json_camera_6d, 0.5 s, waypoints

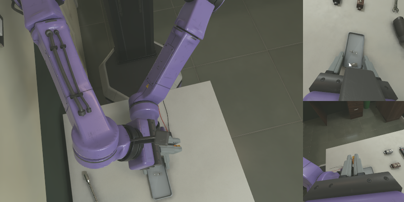R 50 103 605, 71 16 68, 16 91 -38, 9. L 13 200 810, 16 87 47, -97 22 -6, 60. Camera 845, -2 -38 -92
{"right": {"position": [0.050, 0.103, 0.605], "rotation": [0.683, -0.384, -0.621, 0.164, 0.910, -0.382], "gripper": 0.009}, "left": {"position": [0.013, 0.200, 0.810], "rotation": [0.155, 0.445, -0.882, -0.974, 0.217, -0.063], "gripper": 0.060}}

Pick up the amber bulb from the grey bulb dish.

{"right": {"position": [0.048, 0.090, 0.611], "rotation": [0.666, -0.451, -0.594, 0.270, 0.888, -0.372], "gripper": 0.000}, "left": {"position": [0.001, 0.202, 0.809], "rotation": [0.274, 0.409, -0.871, -0.925, 0.361, -0.122], "gripper": 0.058}}
